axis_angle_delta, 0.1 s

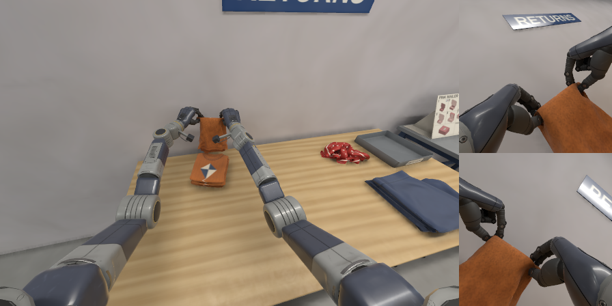R 834 29 1090, 81 25 -53, 50 16 85, 2, tips 15 39 124, 26 56 126, 8 56 129, -10 43 56, -22 42 51. L 843 153 1091, 76 -38 -53, -47 23 -85, 1, tips 15 -37 124, 25 -54 126, 6 -53 126, -10 -43 56, -22 -42 51. Base. Head 0 40. Camera 121 1 1465, 76 0 -65, 0 -100 0

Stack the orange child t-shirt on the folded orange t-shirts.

right position: 0.0 -0.1 0.1; rotation: 0.22 -0.96 0.18 0.1; gripper: 0.0; thumb: 0.6 4.0 -2.3; index: -0.7 -2.1 -1.0; middle: -0.5 -2.9 -1.8; ring: 0.0 0.0 0.0; little: 0.1 -0.1 0.0
left position: 0.0 0.0 0.1; rotation: -0.73 -0.68 0.11 0.1; gripper: 0.0; thumb: 0.6 -4.0 -2.3; index: -0.7 2.4 -1.2; middle: -0.1 2.1 -1.4; ring: 0.0 0.0 0.0; little: 0.1 0.1 0.1
base: 0.0 0.0 0.0
